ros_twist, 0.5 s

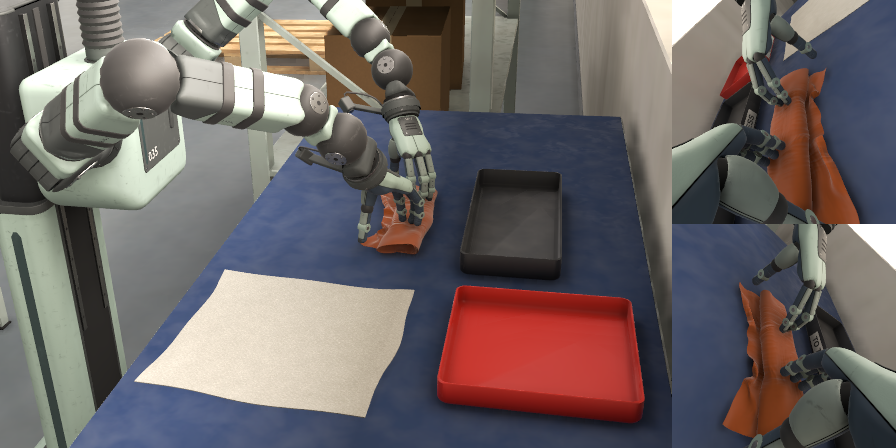R 522 -81 29, -4 5 -100, 58 81 2, 79, tips 12 -7 104, 18 83 106, 3 87 105, -11 86 102. L 526 70 28, -5 -5 -100, -56 83 -2, 80, tips 12 7 104, 18 -87 105, 3 -86 105, -11 -86 102. Base. Camera 752 -1247 606, -23 87 -43, 97 24 -4

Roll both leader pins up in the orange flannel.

right_twist: {linear: {x: -0.069, y: -0.001, z: 0.001}, angular: {x: 0.00, y: 0.00, z: 0.00}}
right_gripper: {position: 0.079}
right_thumb: {thumb_x: 0.000, thumb_y: 0.000, thumb_z: 0.000}
right_index: {index_x: -0.002, index_y: 0.008, index_z: -0.001}
right_middle: {middle_x: -0.001, middle_y: -0.005, middle_z: 0.001}
right_ring: {ring_x: 0.000, ring_y: 0.000, ring_z: 0.000}
left_twist: {linear: {x: -0.069, y: 0.000, z: 0.004}, angular: {x: 0.00, y: 0.00, z: 0.00}}
left_gripper: {position: 0.078}
left_thumb: {thumb_x: 0.000, thumb_y: 0.000, thumb_z: 0.000}
left_index: {index_x: 0.002, index_y: 0.002, index_z: 0.001}
left_middle: {middle_x: 0.000, middle_y: 0.000, middle_z: 0.000}
left_ring: {ring_x: 0.000, ring_y: 0.000, ring_z: 0.000}
cmd_vel: {linear: {x: 0.000, y: 0.000}, angular: {z: 0.000}}
